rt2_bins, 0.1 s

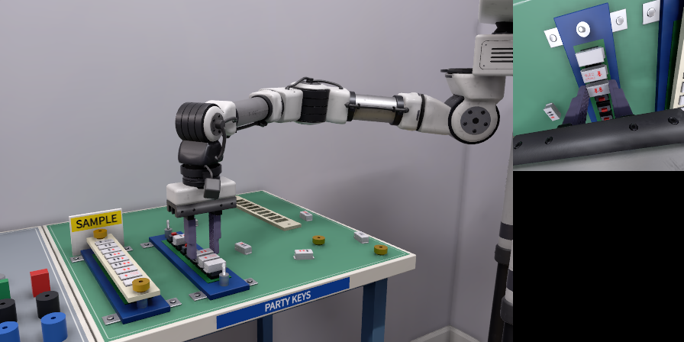R 648 486 865, 1 0 -100, 58 82 0, 32. Base. Camera 239 1177 1186, 39 -89 -22, -92 -40 -1

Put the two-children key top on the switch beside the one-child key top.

0 128 128 127 128 128 128 198 128 128 128
